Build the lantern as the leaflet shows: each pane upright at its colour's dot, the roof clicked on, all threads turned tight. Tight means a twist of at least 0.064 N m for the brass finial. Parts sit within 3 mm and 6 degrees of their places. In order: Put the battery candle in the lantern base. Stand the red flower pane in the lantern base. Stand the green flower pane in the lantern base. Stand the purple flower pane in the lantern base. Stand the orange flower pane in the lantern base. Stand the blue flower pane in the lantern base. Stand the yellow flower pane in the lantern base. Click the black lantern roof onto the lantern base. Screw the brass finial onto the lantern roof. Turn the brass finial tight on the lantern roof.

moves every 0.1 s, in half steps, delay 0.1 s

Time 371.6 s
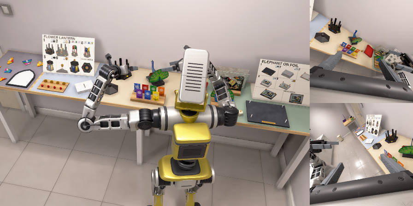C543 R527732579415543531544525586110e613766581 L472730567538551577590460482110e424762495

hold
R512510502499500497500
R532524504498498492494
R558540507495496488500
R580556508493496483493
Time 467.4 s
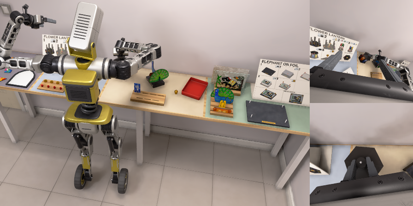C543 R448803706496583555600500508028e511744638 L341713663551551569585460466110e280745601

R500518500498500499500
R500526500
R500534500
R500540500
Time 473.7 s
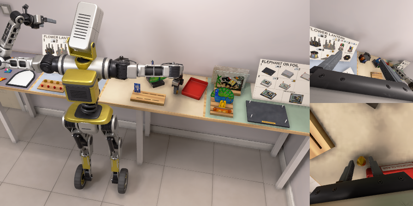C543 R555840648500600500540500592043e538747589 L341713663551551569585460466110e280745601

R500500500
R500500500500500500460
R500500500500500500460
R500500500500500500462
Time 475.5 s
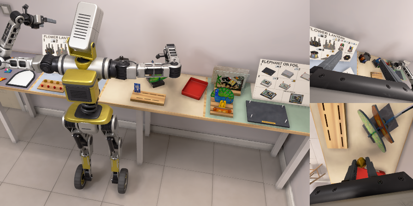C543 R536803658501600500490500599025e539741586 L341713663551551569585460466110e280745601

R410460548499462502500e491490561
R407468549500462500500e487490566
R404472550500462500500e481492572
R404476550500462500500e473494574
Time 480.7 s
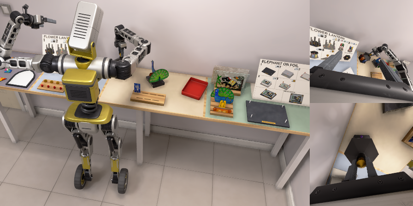C543 R448797705500600500541500409025e494743648 L341713663552551569585460466110e280745601

R498506499500610500500
R500506500502602501500
R500506500502564501500
R500506500500524500500
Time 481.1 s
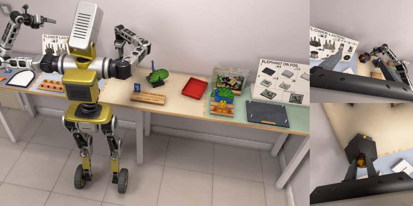C543 R448797704500600501469500405025e494743648 L341713663552551569585460466110e280745601

hold
hold
R500506500500500500512
hold
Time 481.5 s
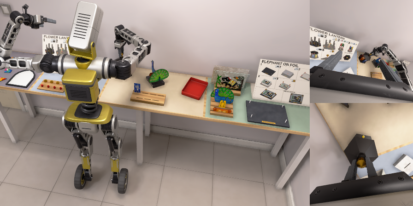C543 R448797704500600500465500406025e494743648 L341713663552551569585460466110e280745601

hold
R499500502
R500500500500476500500
R500500500500434500500
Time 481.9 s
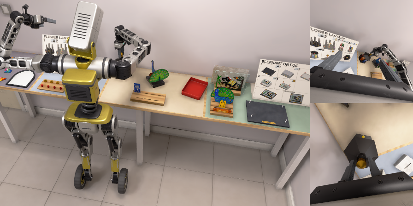C543 R448798705500600500466500406037e494744648 L341713663552551569585460466110e280745601

R500498500500404500500
R500498500500394500500
R500500500500392500500
R498500499500392500500
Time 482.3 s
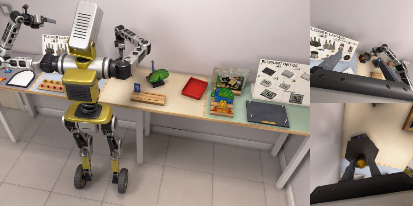C543 R448798704500600500535500406037e494743648 L341713663551551569585460466110e280745601

R498500499500392500500
R500500500500392500500
R500500500500392500500
R500500500500392500500
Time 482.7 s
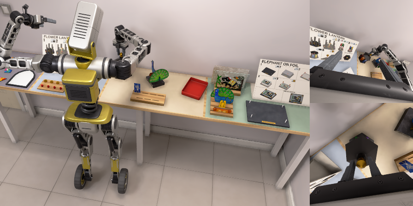C543 R448798704500600500592500461037e494743648 L341713663552551569585460466110e280745601

R500500500500392500500
R500500500500392500500
R500498500500392500500
R500498500500392500500
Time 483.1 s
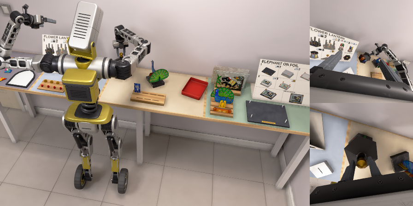C543 R448798704500600500592500539037e493743648 L341713663552551569585460466110e280745601

R500500500500392500500
R502500501500394500500
R502500501500394500500
R500500500500392500500
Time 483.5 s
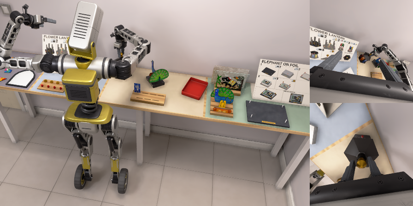C543 R448798704500600500536500593037e493742649 L341713663552551569585460466110e280745601

R500500500500392500500
R500500500500392500500
R502500501500392500500
R500500500500392500500
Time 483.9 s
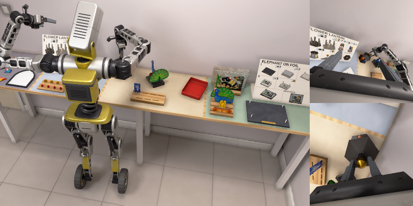C543 R448798704500600500457500590037e493742649 L341713663552551569585460466110e280745601

R500498500500392500500
R500498500500392500500
R500500500500392500500
R500500500500392500500
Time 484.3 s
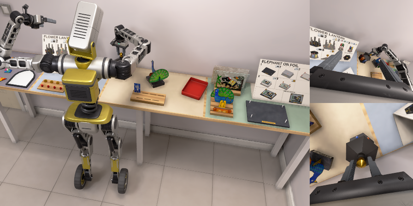C543 R448798705500600500405500531037e494742648 L341713663552551569585460466110e280745601

R500500500500418500500
R500500500500460500500
hold
hold
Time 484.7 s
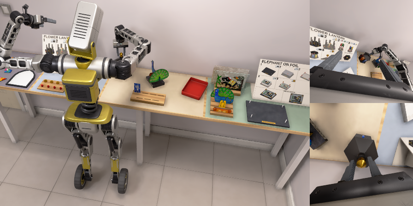C543 R448798704500600500401500484037e494742648 L341713663552551569585460466110e280745601

R500500500500500500483
hold
hold
hold
R500500500500524500492
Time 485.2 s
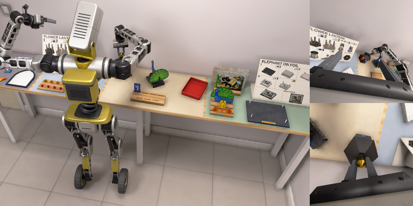C543 R448798704500600500401500484025e494742648 L341713663552551569585460466110e280745601

R500500500500568500500
R500500500500598500500
R500500500500606500500
R500500500500606500500
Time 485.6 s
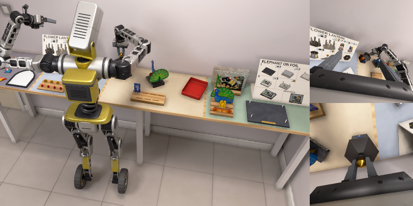C543 R448798704500600500403500526025e494742648 L341713663552551569585460466110e280745601

R500500500500608500500
R500500500500608500500
R500500500500608500500
R500500500500608500500
